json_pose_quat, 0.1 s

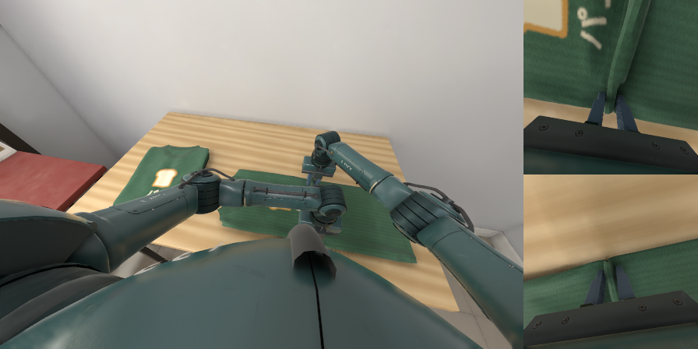R 567 -95 17, 1 0 -100, 1 -100 0, 20. L 349 -97 16, 0 0 -100, 0 -100 0, 20. Base. Head 12 50. Camera 103 16 578, 63 13 -76, 21 -98 0
{"right": {"position": [0.567, -0.095, 0.017], "rotation": [0.002, -1.000, -0.004, -0.003], "gripper": 0.020}, "left": {"position": [0.349, -0.097, 0.016], "rotation": [0.001, -1.000, -0.002, 0.002], "gripper": 0.020}, "base": [0.000, 0.000, 0.000], "head": [0.210, 0.872]}

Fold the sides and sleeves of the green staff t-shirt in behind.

{"right": {"position": [0.566, -0.095, 0.012], "rotation": [0.002, -1.000, -0.004, -0.001]}, "left": {"position": [0.350, -0.096, 0.011], "rotation": [0.002, -1.000, -0.003, 0.004]}, "head": [0.208, 0.869]}
